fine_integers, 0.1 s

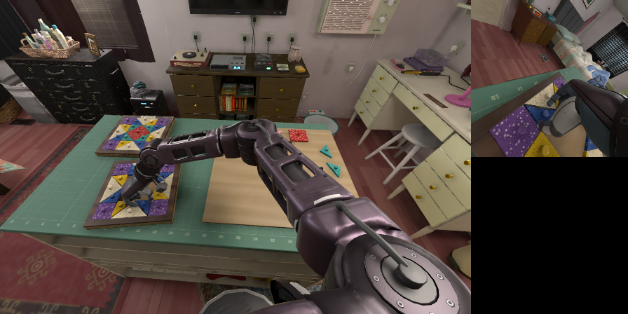R 502 91 893, 0 0 -100, 13 99 0, 19, tips 13 18 104, 13 61 105, 6 36 61, -8 34 54, -18 33 50. Base. Head -28 48. Camera 116 -33 1416, 59 -32 -74, -47 -88 0
50181,9079,89299,2081,31308,-74,1872,1295,1751,10410,1277,6124,10475,567,3642,6118,-810,3366,5442,-1833,3282,4954,0,0,0,-4873,8363

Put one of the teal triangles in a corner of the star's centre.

50325,7354,91293,3316,31272,-37,1788,1295,1851,10410,1277,6024,10475,567,3645,6267,-809,3364,5517,-1801,3300,4917,4,5,0,-4866,8363
